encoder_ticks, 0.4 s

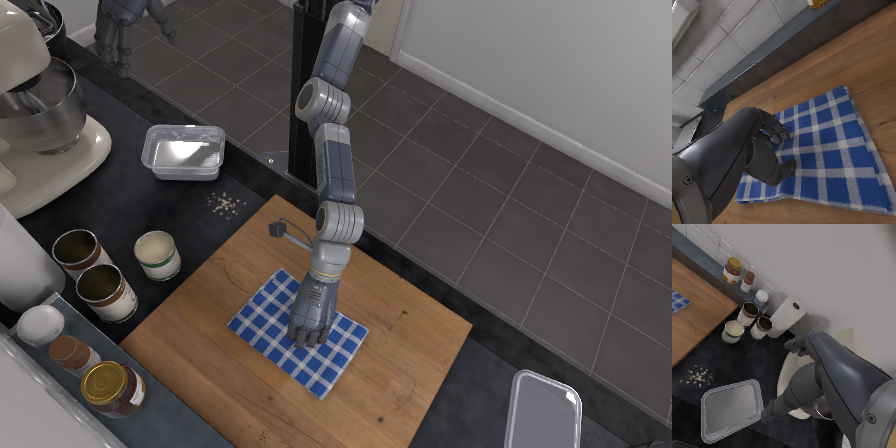R joints -2 105 -72 67 62 -98 64, 540 63 1256, 0 0 -100, 100 0 0, 96, tips 15 -12 123, 21 106 124, 4 106 125, -13 107 122, -28 104 102. L joints 23 65 35 29 -16 -54 -26, 664 517 945, 2 0 -100, -95 -32 -2, 32, tips 14 -23 123, 21 -70 124, 4 -70 124, -12 -69 122, -28 -70 110. Torso joints 656. Camera 918 659 1754, -50 -23 -83, -57 81 12
2023,3246,1228,2813,2758,931,2772,96,15,-12,123,21,106,124,4,106,125,-13,107,122,-28,104,102,2311,2784,2449,2376,1870,1430,1753,32,14,-23,123,21,-70,124,4,-70,124,-12,-69,122,-28,-70,110,656

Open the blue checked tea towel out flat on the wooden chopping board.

2027,3248,1231,2819,2760,927,2774,96,15,-12,123,21,106,124,4,106,125,-13,107,122,-28,104,102,2307,2782,2446,2388,1869,1421,1755,11,16,-39,121,21,-62,124,4,-65,124,-12,-65,122,-28,-67,110,654
